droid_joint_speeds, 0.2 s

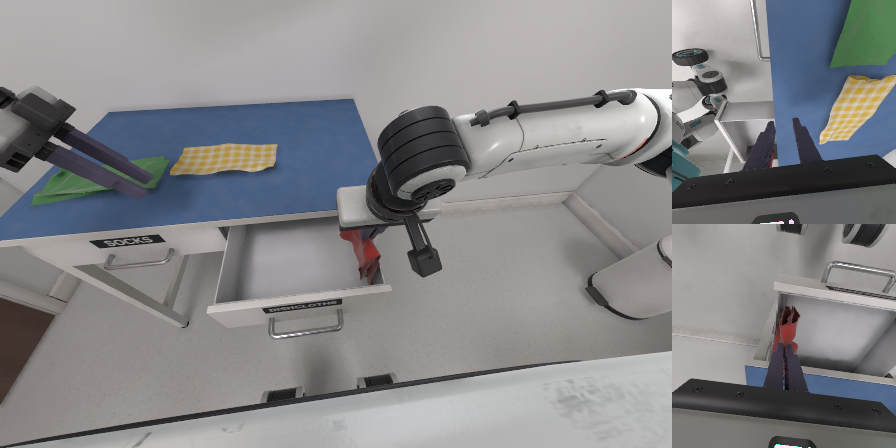R joints 94 35 -89 131 73 -93 96, 398 -101 791, 37 0 -93, 0 100 0, 4. L joints -46 126 35 80 -33 71 101, 512 316 860, 7 -49 -87, 99 13 0, 33. Torso joints 186. Base. Head -7 52. Camera 145 -9 1149, 62 -7 -78, -12 -99 0

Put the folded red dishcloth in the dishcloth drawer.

[0.04, -0.32, -0.12, -0.11, -0.05, -0.22, 0.12, 0.97, 0.00, 0.00, 0.00, 0.00, 0.00, 0.00, 0.00, 0.74, 0.000, 0.000, 0.000, 0.00, 0.00, 0.00]
